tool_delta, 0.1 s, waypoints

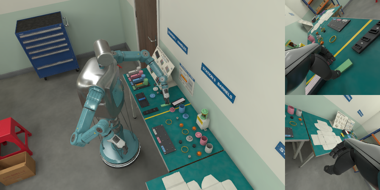R -224 1206 699, 1 100 0, 82 -1 -57, 38, tips 15 20 125, 21 73 125, 4 73 125. L 115 1480 1357, 0 100 0, -28 0 96, 36, tips 15 -21 124, 21 -72 125, 4 -72 125. Base. Camera 1536, -5 71 70, 100 7 0

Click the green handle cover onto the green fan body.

R500500501500500499501t499499500m500500501 L499498502500499500499t499500500i500501500m500501500 B500500500
